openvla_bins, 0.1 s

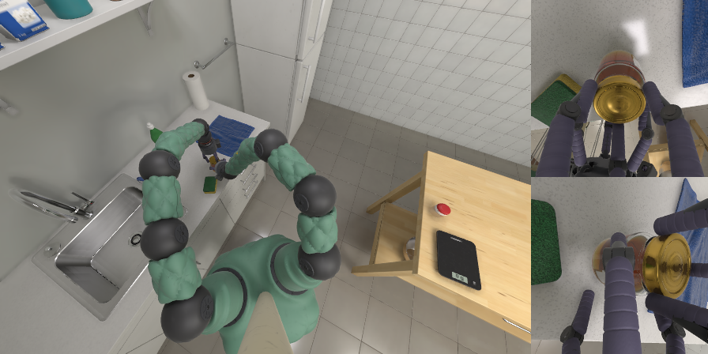R -273 -57 1029, -45 -13 88, -45 -82 -35, 74. L -290 -100 996, 0 49 87, 19 -86 48, 55. Camera 914, 0 -49 -87

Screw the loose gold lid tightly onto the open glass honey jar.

128 128 128 128 128 128 145 128 128 128 128 135 140 98
